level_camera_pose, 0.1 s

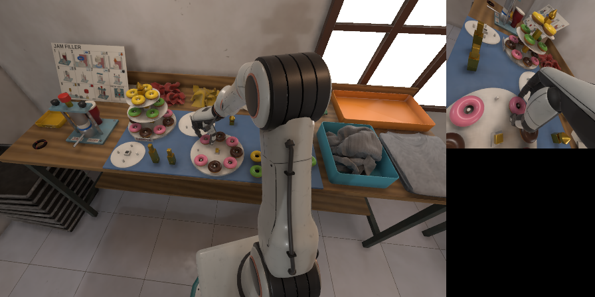R -84 679 641, 3 100 1, -78 2 63, 31, tips 21 29 177, 22 100 179, 9 62 100, -14 57 90, -30 56 81. Base. Camera 726, 0 76 65, 100 0 0
R479670410503600501422502563031t500500500i500500500m500500500r500500500l500500500 B500500500

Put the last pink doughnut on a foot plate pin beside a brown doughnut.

Rt500499500i500501500m501500500r500500499l499500500
